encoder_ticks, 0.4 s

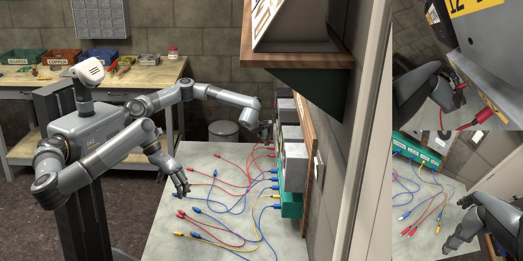R joints 79 58 -48 113 -113 95 -114, 500 -50 203, 0 0 -100, 100 0 0, 96, tips 17 -13 122, 29 106 123, 6 107 125, -18 107 121. L joints 51 93 -56 78 -125 82 -65, 547 621 74, 28 15 -95, 27 -96 -7, 0, tips 24 -34 107, 25 -56 109, 6 -45 63, -14 -43 57. Torso joints 566. Base. Camera 1255 -961 1002, -52 73 -45, 82 57 -3
2952,2711,1498,3329,761,3131,746,96,17,-13,122,29,106,123,6,107,125,-18,107,121,2633,3101,1415,2934,624,2985,1308,0,24,-34,107,25,-56,109,6,-45,63,-14,-43,57,566,0,0,2048

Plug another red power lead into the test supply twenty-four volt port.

2952,2708,1496,3322,759,3129,743,96,17,-13,122,29,106,124,6,107,125,-18,107,121,2642,3081,1415,2909,614,2985,1299,0,29,-51,98,24,-39,97,6,-45,63,-13,-43,57,566,0,0,2048
